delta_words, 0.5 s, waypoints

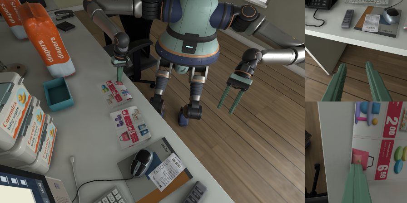R -156 631 670, -15 99 -8, -86 -17 -48, 0. L 313 517 400, -42 61 -67, -84 1 54, 35. Camera 645, 3 77 63, 100 -4 0

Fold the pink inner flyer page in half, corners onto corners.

R right 21 up 31 near 36 tipnear 1 tipleft 2 L right 0
